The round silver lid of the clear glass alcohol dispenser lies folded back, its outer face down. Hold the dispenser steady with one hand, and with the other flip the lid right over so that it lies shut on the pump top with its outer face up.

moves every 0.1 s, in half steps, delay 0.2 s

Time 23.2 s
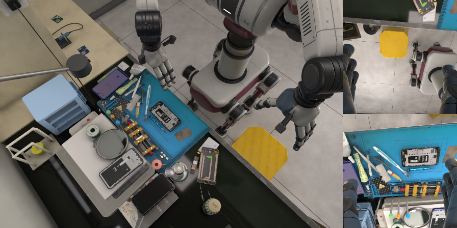C564 R481676383500600500568500427126t500425645i523574647m500574647r477574647e482580453 L574647317500600500432500573126t500576645i523426647m500426647r477426647e570566393

hold
Rt500507503i500496502m500496502r500496502
Rt500532510i500481507m500481507r500481507
Rt500566508i500458510m500458510r500458510
Rt500592493i500447507m500447507r500447507
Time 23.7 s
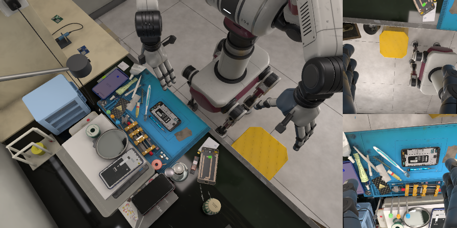C564 R481676383500600500568500427126t500427646i523572648m500572648r477572648e482580453 L574647317500600500432500573126t500576645i523426647m500426647r477426647e570566393

Rt500592475i500451502m500451502r500451502
Ri500470499m500470499r500470499
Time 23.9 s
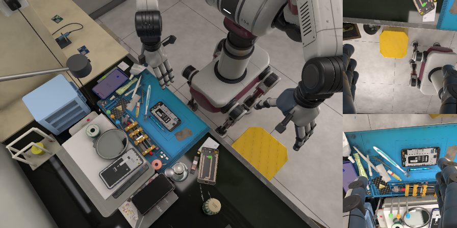C564 R481676383500600500568500427070t500461655i523549655m500549655r477549655e482580453 L574647317500600500432500573126t500576645i523426647m500426647r477426647e570566393

Rt500530484i500494500m500494500r500494500
Rt500513492i500497499m500491499r500497499
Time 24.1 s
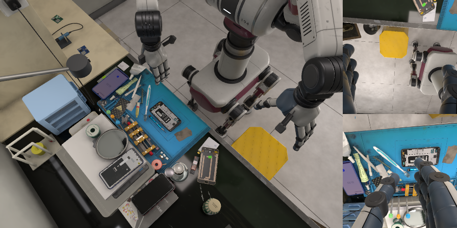C564 R481676383500600500568500427000t500513647i523519657m500523657r477519657e482580453 L574647317500600500432500573126t500576645i523426647m500426647r477426647e570566393

Rt500507494i500494492m500473488r500494492
Rt500491501i500492473m500477473r500492473
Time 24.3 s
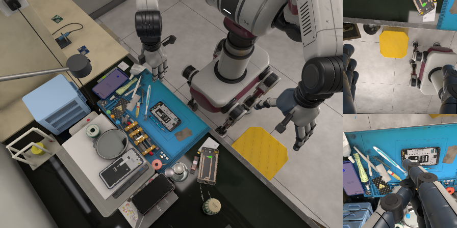C564 R481676383500600500568500427000t500519644i523514656m500530658r477514656e482580453 L574647317500600500432500573126t500576645i523426647m500426647r477426647e570566393

Rt500484500i500497459m500481457r500497459
Rt500484500i500505464m500486460r500505464
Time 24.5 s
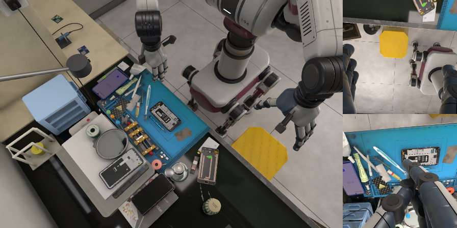C564 R481676383500600500568500427000t500518644i523507652m500526655r477507652e482580453 L574647317500600500432500573126t500576645i523426647m500426647r477426647e570566393

Rt500481503i500509478m500486468r500509478
Rt500491500m500497486
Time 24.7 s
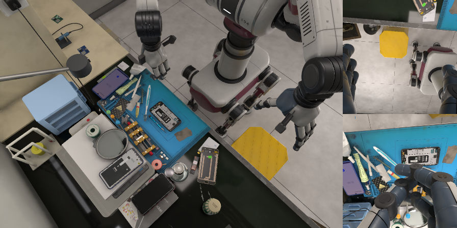C564 R481676383500600500568500427000t500513642i523503623m500524637r477503623e482580453 L574647317500600500432500573126t500576645i523426647m500426647r477426647e570566393

Rt500494500i500504497m500501496r500504497
Rt500498499i500502498m500500496r500502498 Lt500499500i500501500m500501500r500501500
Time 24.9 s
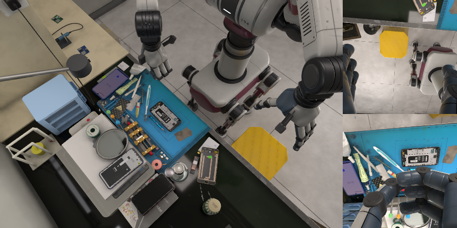C564 R481676383500600500568500427000t500504645i523507612m500512616r477507612e482580453 L574647317500600500432500573126t500576645i523426647m500426647r477426647e570566393

R500498489497502497500m500499496 L493512499495504509500t500491500i500509500m500509500r500509500e501500502
R500494470491504493500t500499501m500499497 L483530496489510520500t500488500i500512500m500512500r500512500e502498504
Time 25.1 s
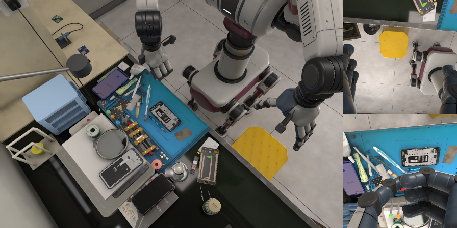C564 R481676383500600500568500427000t500500643i523511609m500513613r477511609e482580453 L574647317500600500432500573126t500576645i523426647m500426647r477426647e570566393

R502490449483508490500t500500501 L469550494487514530500t500489500i500511500m500511500r500511500e505498496
R502488434477510486500m500499499 L459564492484516533500t500498501i500500501m500500501r500500501e513496484
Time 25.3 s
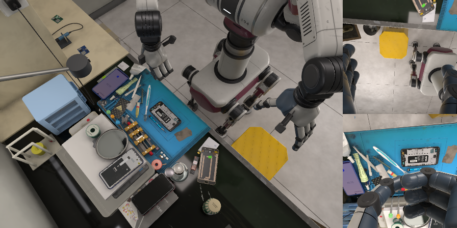C564 R481675381501600498568498427000t500499644i523511608m500513610r477511608e481581453 L573648317496600498433499574121t500571645i523432647m500432647r477432647e570565393

R501490423473512483500t500501501m500498499 L451576488484516533500t500487502i500505501m500505501r500505501e525494467
R501490417470514482500 L445582489482516534500t500500499i500502499m500502499r500502499e541492449
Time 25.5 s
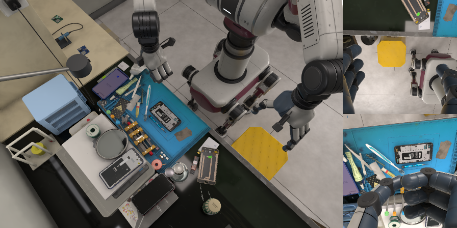C564 R482674375505599491565490425000t500499644i523511608m500513609r477511608e479583452 L569654316484599493438495578108t500564645i523438647m500438647r477438647e571565392

R504492413470514482500 L442586488483516536500t500499499i500502499m500502499r500502499e542500431
R506492413470514482500 L442584488483516536500t500502499e531512421
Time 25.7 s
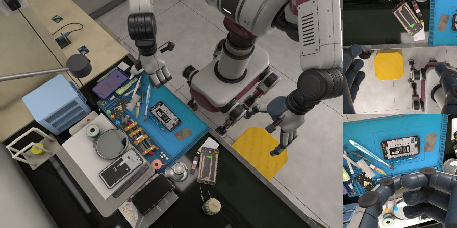C564 R482673367511598482561479423000t500499645i523511608m500512609r477511608e477586450 L563662314472595489443493582105t500561647i523438648m500438648r477438648e575565387

R507496412470514480500 L441584489484516533500t500487501i500506501m500506501r500506501e513528414
R507500412468514481500 L438584488482516534500t500499499i500501500m500501500r500501500e510540404
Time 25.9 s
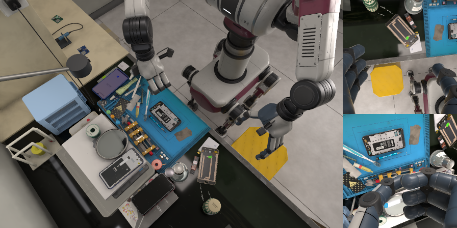C564 R482672359514595473557470423000t500500645i523511608m500511608r477511608e476588449 L558669313463592486448492585103t500561646i523440647m500440647r477440647e577565383

R507504412469514483500 L438584488482514534500t500494500i500504500m500504500r500504500e515554393
R509508411469514483500 L439584485483514536500t500506498i500498499m500498499r500498499e509568391
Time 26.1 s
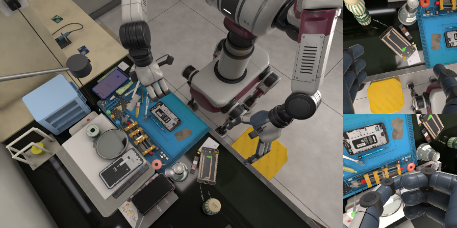C564 R483671348520590460548456425000t500500645i523511608m500511608r477511608e473595445 L550680312449584483455491589098t500557646i523442647m500442647r477442647e578570369

R513514414469514483500 L437580486483516536500e497582397
R514520417470512482500 L437578486482516534500t500505499i500497500m500497500r500497500e494594402
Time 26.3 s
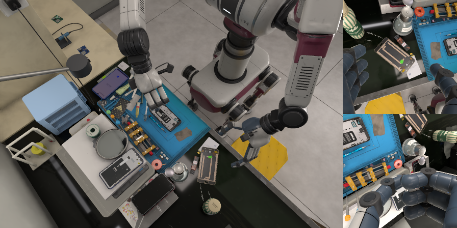C564 R484672341523585453544448427000t500500645i523511608m500511608r477511608e473597444 L545686311441579482460491591097t500557646i523442647m500442647r477442647e579573363

R514522426471512484500 L440568487482516534500e504600409
R515526439474512485500 L447560488483514536500i500499500m500499500r500499500
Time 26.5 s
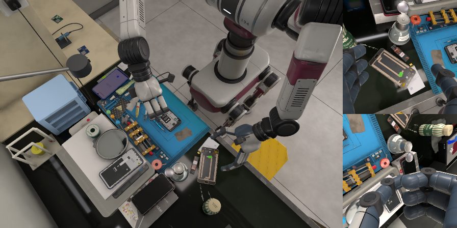C564 R485673331525578443536438431000t500500645i523511608m500511608r477511608e472603440 L538695309431570481466492594100t500560645i523442647m500442647r477442647e579581352

R514526452480510489500 L455548491483514536500
R513524464483506492500 L465536494483516536500
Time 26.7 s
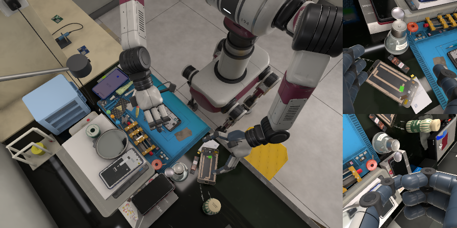C564 R487675322527569433528428437000t500500645i523511608m500511608r477511608e471612436 L530703308420557482474495596104t500562645i523440647m500440647r477440647e579596339

R508516479489504494500 L479522496488512527500
R505508491 L490510498
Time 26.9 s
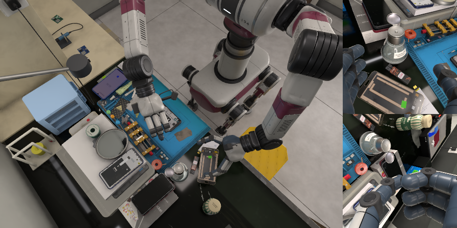C564 R488678317527564428523423441000t500500645i523511608m500511608r477511608e471617434 L526708307413546483480498598104t500562645i523440647m500440647r477440647e580606334

hold
hold
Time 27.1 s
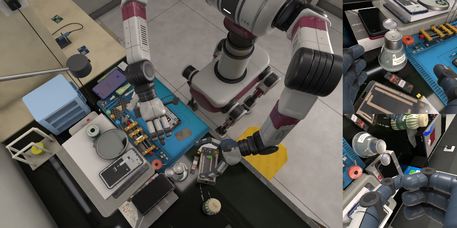C564 R489680315528561425521420443000t500500645i523511608m500511608r477511608e470619434 L524710306409538485483500599104t500562645i523440647m500440647r477440647e580610332

hold
hold
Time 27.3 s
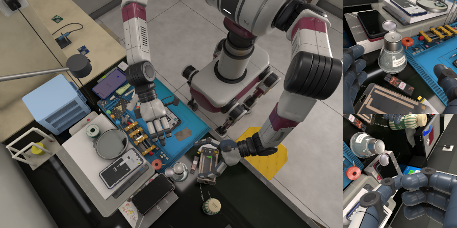C564 R489679315528560425521420444000t500500645i523511608m500511608r477511608e470619434 L524710307409538485484500599104t500562645i523440647m500440647r477440647e580610332

hold
R500504500 L500496500498500501500
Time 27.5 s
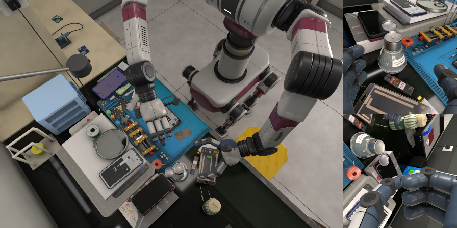C564 R489680315528560425521420443000t500500645i523511608m500511608r477511608e470619434 L524710306409538485483500599104t500562645i523440647m500440647r477440647e580610331

R499514498e494508496 L500496500e498498501
R499526498e491514493 L500496500e497498499
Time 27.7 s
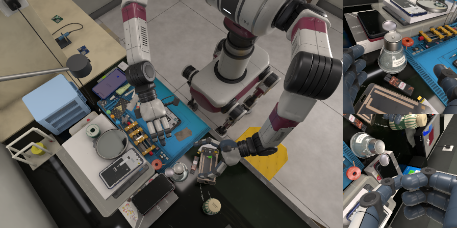C564 R489679315528560425521420443000t500500645i523511608m500511608r477511608e470619434 L524710307409538485483500599104t500562645i523440647m500440647r477440647e580610332

R497536499502500499500e486518493 Le495498498
R497534499e483518492 Le495496498
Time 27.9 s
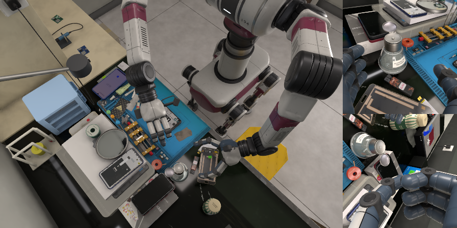C564 R489682315528560425521420443000t500500645i523511608m500511608r477511608e469621433 L524709307409537484483500599104t500562645i523440647m500440647r477440647e580610331

R501538502e480520489 Le492498497
R499540498499500498500e478518490 Le493500499
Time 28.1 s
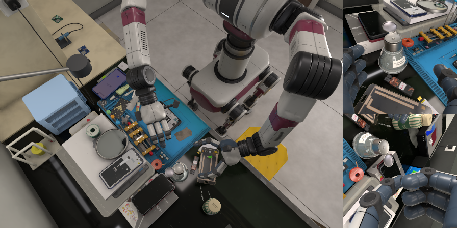C564 R489685314528561425521420443000t500500645i523511608m500511608r477511608e468622432 L524709306409538484483500599104t500562645i523440647m500440647r477440647e580609331

R499538498e480518489 Le491500500
R500532500500500500500e483514490 L500498500e491502500
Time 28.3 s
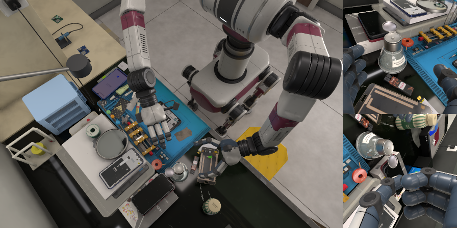C564 R489689315528561426521421443000t500500645i523511608m500511608r477511608e466624431 L524709307409538484483500599104t500562645i523440647m500440647r477440647e579609331

R501524502e485510491 L500498500e492502501
R503520501e488508492 L500504500e493506499
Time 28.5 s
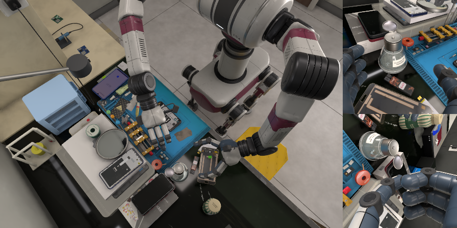C564 R489694314528560425520420443000t500500645i523511608m500511608r477511608e463627430 L523709306409538484483500599104t500562645i523440647m500440647r477440647e577609331

R500510500498500501500e492502497 Le496504500
R503498501e497496499 L500502500
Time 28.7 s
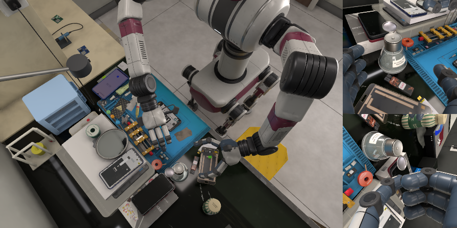C564 R489697315528561426520420443000t500500645i523511608m500511608r477511608e462628429 L524709307409538484483500599104t500562645i523440647m500440647r477440647e576610331

Re502496499
R500500500 L500502500
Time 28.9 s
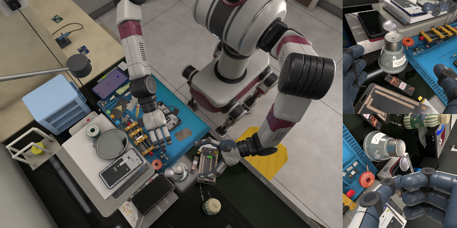C564 R489697315528560425520420444000t500500645i523511608m500511608r477511608e462627429 L523710306409538484483500599104t500562645i523440647m500440647r477440647e576610332

hold
hold
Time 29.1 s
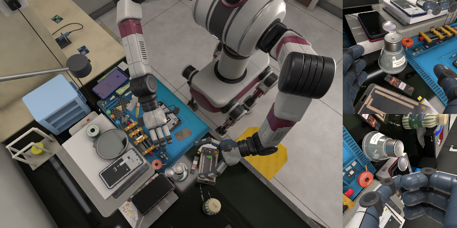C564 R489697315528560425521420444000t500500645i523511608m500511608r477511608e462626429 L524709307409537484483501599104t500562645i523440647m500440647r477440647e576610331

hold
L486512493
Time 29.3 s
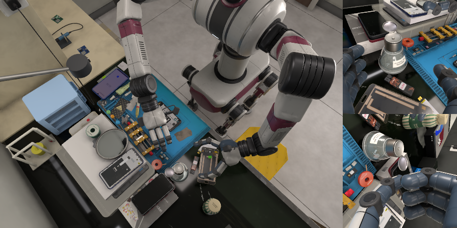C564 R489697315528560425520420444000t500500645i523511608m500511608r477511608e462627429 L524709306409537485483500599104t500562645i523440647m500440647r477440647e576610331

R500502500 L472524486t500499500
R498506496 L459534481502502499500t500495501i500502500m500502500r500502500
